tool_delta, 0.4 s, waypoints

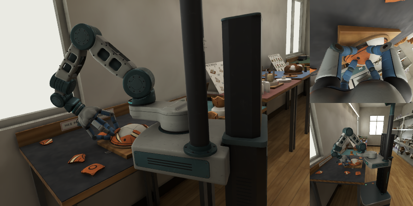R -230 312 896, 72 69 0, 67 -71 21, 40, tips 0 -29 156, 32 0 157, 0 31 156, -31 0 157. Base. Camera 371, -2 22 98, 99 11 0

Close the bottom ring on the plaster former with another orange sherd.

R500500500500500500525t500482502i515500501m500516502r484500501 B500500500
